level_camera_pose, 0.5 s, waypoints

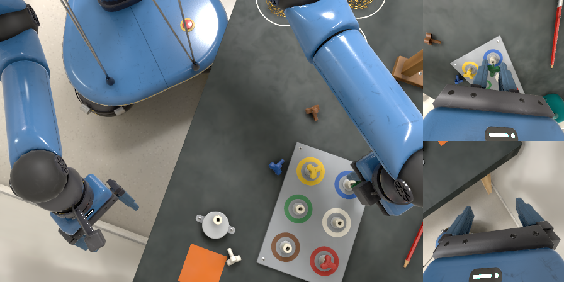R -183 804 -60, 26 89 -36, -68 -9 -72, 94. L 269 741 14, -1 100 -1, 53 -1 -85, 26. Camera 1608, 1 99 12, 100 -1 0
R454701235526589464432491428094 L567685254499600499553499415026

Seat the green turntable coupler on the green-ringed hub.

L567682253499600499556500417024
